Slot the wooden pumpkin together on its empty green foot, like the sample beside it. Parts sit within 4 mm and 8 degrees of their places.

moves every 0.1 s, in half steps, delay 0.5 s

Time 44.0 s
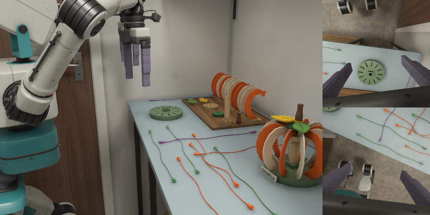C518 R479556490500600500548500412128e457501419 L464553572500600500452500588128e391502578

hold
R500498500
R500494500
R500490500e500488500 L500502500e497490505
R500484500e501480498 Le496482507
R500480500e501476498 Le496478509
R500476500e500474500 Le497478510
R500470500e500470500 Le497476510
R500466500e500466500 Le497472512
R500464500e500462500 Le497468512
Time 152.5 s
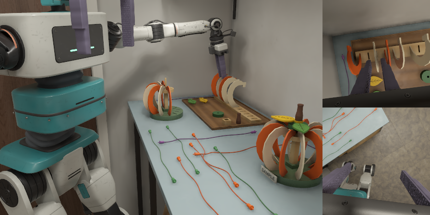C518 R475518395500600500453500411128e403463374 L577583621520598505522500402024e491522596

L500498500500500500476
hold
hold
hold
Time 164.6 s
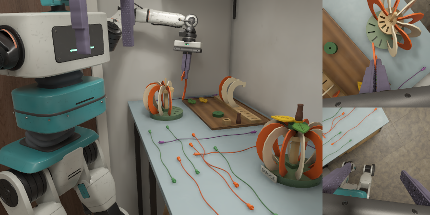C518 R475518395500600500453500411128e403463374 L524577597486598484409494541003e459501606

L500500500
L500500500500500500500
hold
hold
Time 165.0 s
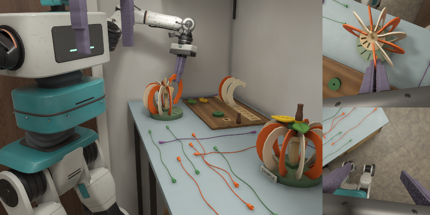C518 R475518395500600500453500411128e403463374 L515580590477595479431500573003e457502606

L499504497
L499508493
L499508493
L499508493502500501500
L498510495
L499512497
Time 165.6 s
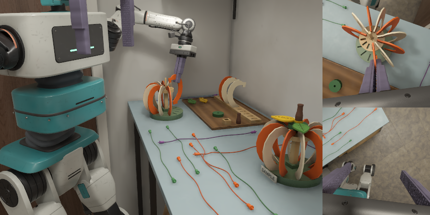C518 R475518395500600500453500411128e403463374 L515580590477595479432500574003e457502606

L500512500
L499510502
L499510502
L500512500
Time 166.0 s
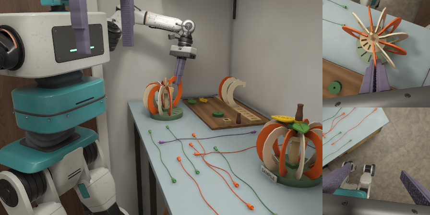C518 R475518395500600500453500411128e403463374 L515582588477595480432499574003e457502606

L500512500
L500512500
L500510500
L500510500
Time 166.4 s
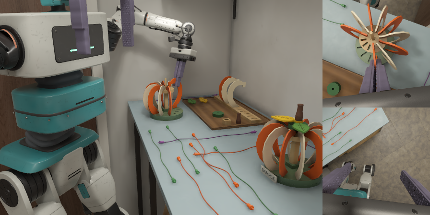C518 R475518395500600500453500411128e403463374 L515584589477595480432499574003e457502606

hold
hold
hold
L500502500500500500517
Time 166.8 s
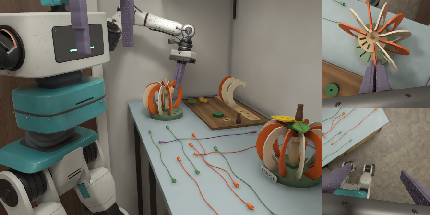C518 R475518395500600500453500411128e403463374 L515587588477595480432499574003e458503606

hold
hold
hold
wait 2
L503486504
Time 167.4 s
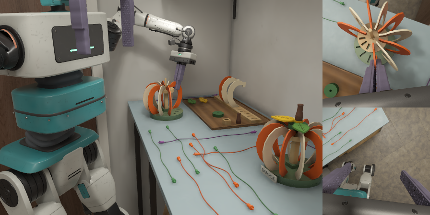C518 R474518395500600500453500411128e403463374 L515588589477595480432499574003e458503606

L509464509
L513452511e502504501
L514450511502496501500
L523458511506480501500
L537474511514458503500
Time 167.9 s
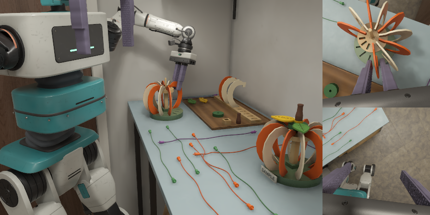C518 R475518395500600500453500411128e403463374 L515588588477595480432499574020e458503606

L556486514520436505500
L573494515522416504500
L581498517523406502504
L582498518521404502500
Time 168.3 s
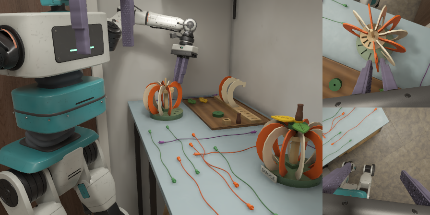C518 R475518395500600500453500411128e403463374 L517579591477595480431499573020e458503606

L582498518521402499500e551532491
L583500516519400498500
L585498517518400495500
L584498519514402494500
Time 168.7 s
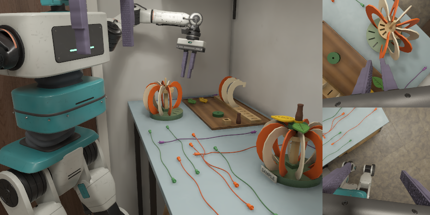C518 R475518395500600500453500411128e403463374 L531575594484597485404488525020e468504605

L584498519511402492500
L582498518509400491500
L582500518507402490500
L579500516505408489500
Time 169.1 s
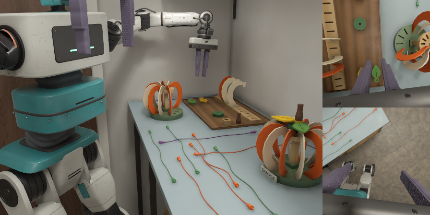C518 R475518395500600500453500411128e403463374 L547574597492599490409489461024e477510603

L565502514504422491500
L544506510504444491500
L523506507504468493500
L509502504502486496500
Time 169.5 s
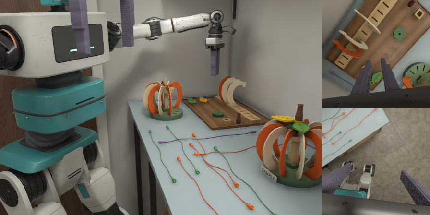C518 R475518395500600500453500411128e403463374 L567574601503600497469498405024e494523595

hold
hold
hold
L504516502
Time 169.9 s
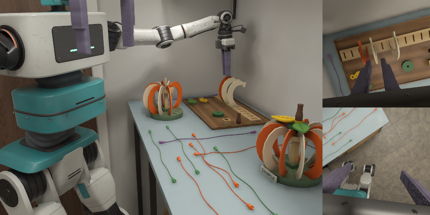C518 R475518395500600500453500411128e403463374 L578575603509600501517500401024e501527588

L506534501
L506546501
L506546501
L504540500
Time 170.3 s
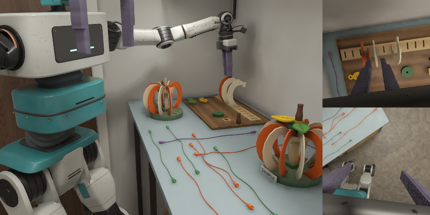C518 R475518395500600500453500411128e403463374 L579575604510599502523500403024e501527588

L504532502
L502518501
hold
L500500500
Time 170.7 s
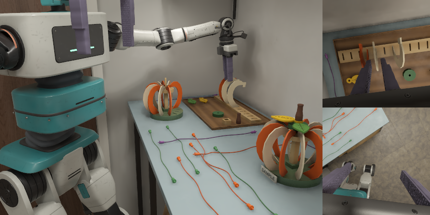C518 R475518395500600500453500411128e403463374 L580583604510599503523500403024e501529588

L500500500500500500476
hold
hold
hold
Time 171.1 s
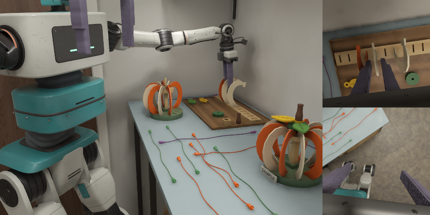C518 R475518395500600500453500411128e403463374 L581588604510599502522500403024e501530588

hold
hold
L500486500
L500472500
L498466499500506500500
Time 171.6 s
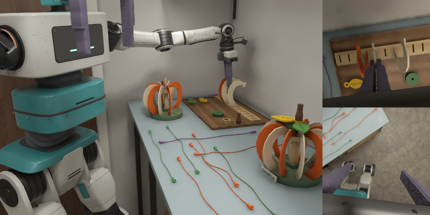C518 R475518395500600500453500411128e403463374 L581589604510599502522500403003e501530588

L494468499502514501500
L488472497504524502500
L479478492503536504500
L464482487504552506500
L452486483504568506500
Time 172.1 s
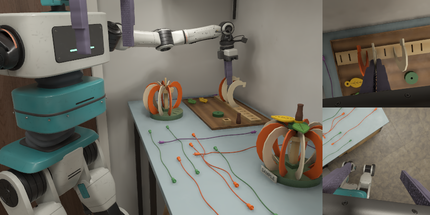C518 R475518395500600500453500411128e403463374 L581585604510599502522500402003e501529588

L443492481503582508500
L435496477503592508500
L433500474503598508500
L431502473500598509500e448446524
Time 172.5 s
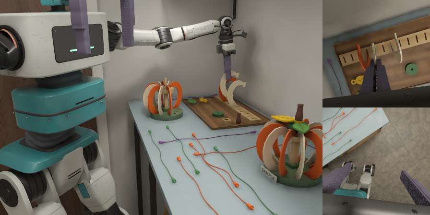C518 R475518395500600500453500411128e403463374 L579579603510600503505502400003e499528590

L432502476498596508500
L434502477498596508500
L432504476498598508500
L434504475496598507500
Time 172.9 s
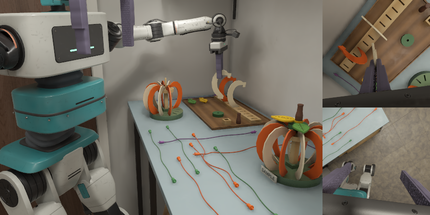C518 R475518395500600500453500411128e403463374 L565577599505600502440505420003e485515600

L434502477495596506500
L434500477494596508500
L434500475494598508500e462488506
L435502477493598505500e459492507
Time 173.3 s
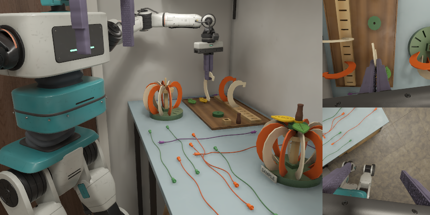C518 R475518395500600500453500411128e403463374 L552578594501600501404501472003e477507603

L437502478491592505500
L445502480491584505500
L460506485494564504500
L478510491496542505500
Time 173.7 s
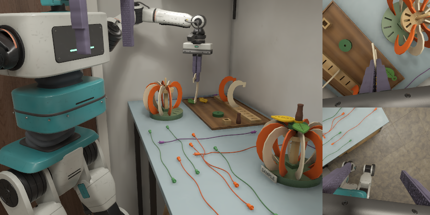C518 R474518395500600500453500411128e403463374 L535578588495600499415496552003e465500604

L492506498498522504500
hold
hold
hold
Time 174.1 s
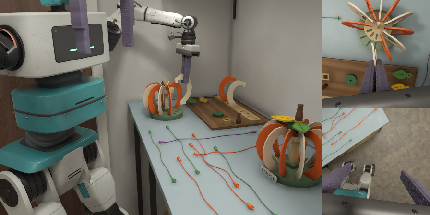C518 R474518395500600500453500411128e403463374 L523579583491600498465499594003e457498605

L501502498
L497506496
L496508494
L496508494
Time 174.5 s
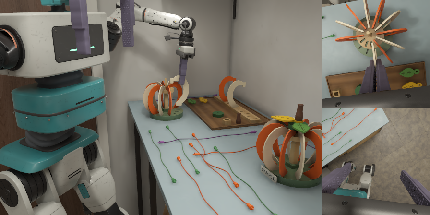C518 R475518395500600500453500411128e403463374 L521580583489599498479500598003e458498605

L495510496
L496512498
L500510500
L500510500
L500512500
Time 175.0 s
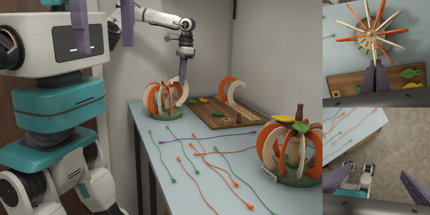C518 R475518395500600500453500411128e403463374 L520581582489599498478500598003e458498605

L500512500
L501512498
L500512500
L500512500
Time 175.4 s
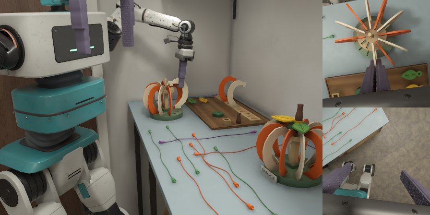C518 R475518395500600500453500411128e403463374 L520584582489599498478500598003e458499605

L500516500
L500518500
L500500500
hold
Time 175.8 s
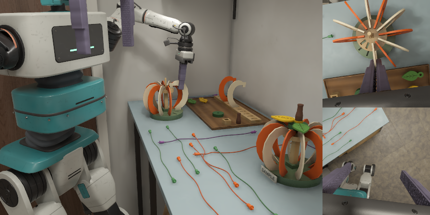C518 R474518395500600500453500411128e403463374 L520586582489599498478500598003e458499605

hold
hold
hold
hold
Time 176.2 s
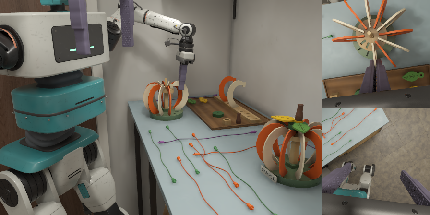C518 R474518395500600501453500411128e403463374 L520586582488599498478500598003e459499605

hold
L498498499
L498496499501500498500
L496496498
L496500498501500498500
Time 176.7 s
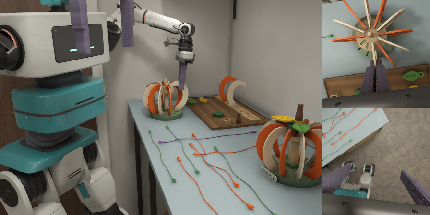C518 R475518395500600500453500411128e403463374 L520586582489599498478500598003e459499605

L496506498
L498510499
L498512499
L498512499
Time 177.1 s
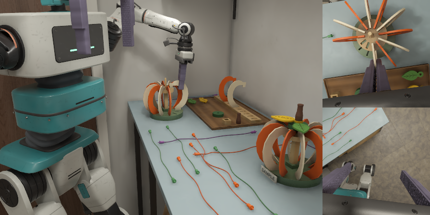C518 R475518395500600500453500411128e403463374 L520585581490600499479499598003e458498605

L498510499
hold
hold
L498504499500500500517
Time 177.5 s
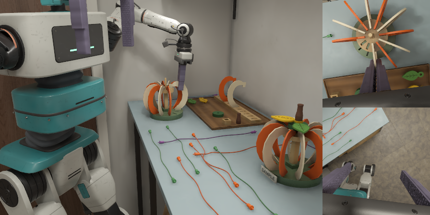C518 R475518395500600500453500411128e403463374 L520587581491600499479499598003e457498605

hold
hold
hold
hold
hold
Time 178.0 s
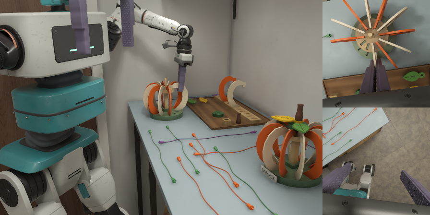C518 R475518395500600500453500411128e403463374 L520588581491600499478499598003e457498605

hold
hold
L502488501
L504466502
L506450501
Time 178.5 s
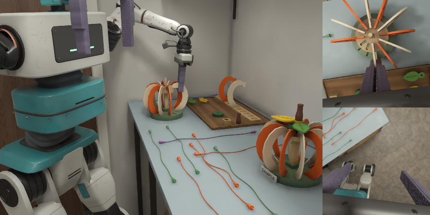C518 R474518395500600500453500411128e403463374 L519588581492600499478499598003e457498605

L504448500
L513456502
L530470503500500496500
L556484505502500492504
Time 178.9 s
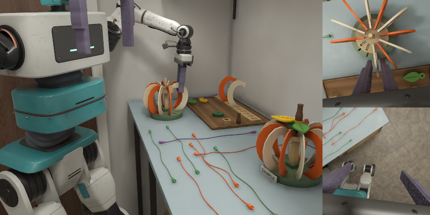C518 R475518395500600500453500411128e403463374 L519588581491600499479499598020e457498605

L587492509503500488500
L610496511503500486500
L623498513503500484500
L627498513504500482500
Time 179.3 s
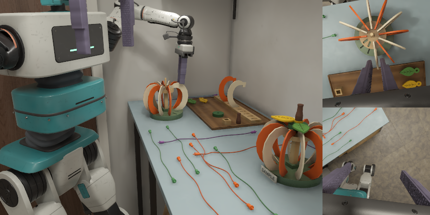C518 R474518395500600500453500411128e403463374 L522576581492600499478499598020e457497605

L628498511504498482500
L627498513505498480500
L621500512505500480500
L601502511503500484500
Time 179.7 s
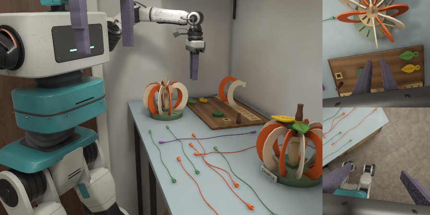C518 R475518395500600500453500411128e403463374 L538574583499600500478500598024e467502605

L572506508503500488500
L542506505504500491500
L519504502
hold
